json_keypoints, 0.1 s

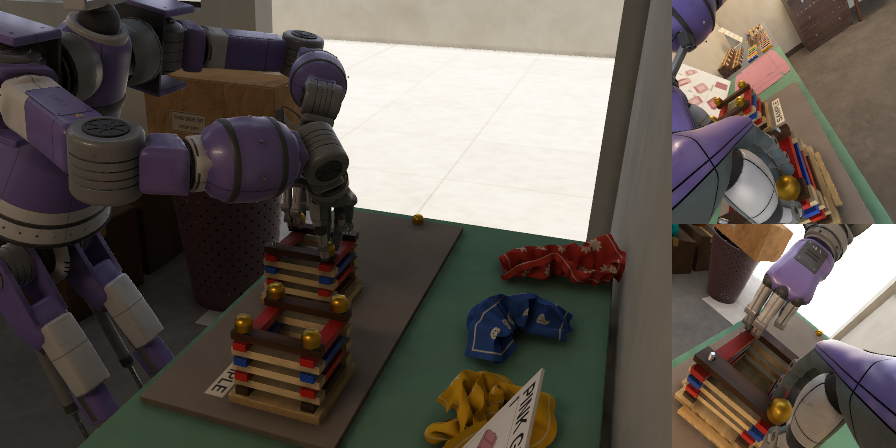R 517 -26 137, 0 -1 -100, -13 99 -1, 28, tips 14 25 124, 24 68 125, 7 68 125, -10 41 59. L 416 79 136, 0 1 -100, -13 99 1, 28, tips 16 -25 125, 24 -69 126, 6 -68 125, -10 -41 64. Base. Camera 922 -1007 634, -34 85 -39, 93 37 1
{"right": {"points": [517.6, -25.1, 257.3, 520.2, -50.1, 137.5, 514.1, -2.6, 137.0], "thumb": [13.7, 24.9, 124.4], "index": [24.4, 67.8, 125.4], "middle": [6.7, 67.6, 125.1], "ring": [-10.0, 41.0, 59.3]}, "left": {"points": [416.1, 77.3, 256.1, 413.4, 102.4, 136.4, 419.6, 54.9, 135.9], "thumb": [15.8, -25.2, 124.8], "index": [23.6, -68.6, 125.5], "middle": [6.1, -67.5, 125.3], "ring": [-9.8, -40.6, 64.1]}, "base": [0.0, 0.0, 0.000]}

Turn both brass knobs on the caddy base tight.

{"right": {"points": [516.9, -25.8, 258.3, 525.6, -48.4, 138.4, 508.9, -4.1, 138.2], "thumb": [14.1, 25.1, 124.7], "index": [24.3, 67.3, 125.3], "middle": [6.6, 67.6, 125.1], "ring": [-10.0, 40.9, 60.0]}, "left": {"points": [414.6, 78.5, 257.4, 406.6, 100.8, 137.4, 423.3, 55.9, 137.5], "thumb": [15.9, -25.5, 124.8], "index": [23.6, -68.5, 125.6], "middle": [6.2, -67.3, 125.3], "ring": [-9.9, -40.6, 65.7]}, "base": [-0.1, 0.0, 0.000]}
